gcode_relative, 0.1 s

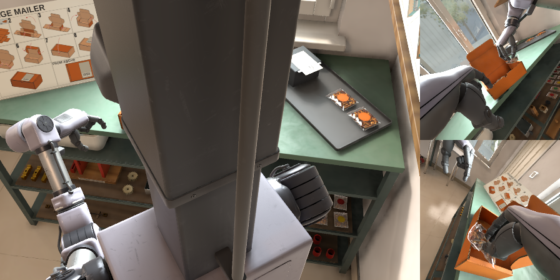R 604 -190 911, 17 6 -98, 83 52 18, 5, tips 15 34 124, 21 53 125, 5 54 125, -11 48 121, -29 50 110. L 625 56 923, 10 -36 -93, -43 82 -37, 45, tips 15 -5 125, 24 -87 126, 5 -43 74, -11 -40 66, -27 -37 60. Base. Camera -282 128 1866, 58 -30 -76, -47 -88 -2

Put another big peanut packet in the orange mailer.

T1 G91 G1 X14.7 Y0.3 Z-6.9 A-2.8 B-0.5 C0.0 S3.2
T2 G91 G1 X0.0 Y0.0 Z0.0 A0.0 B0.0 C0.0 S45.3
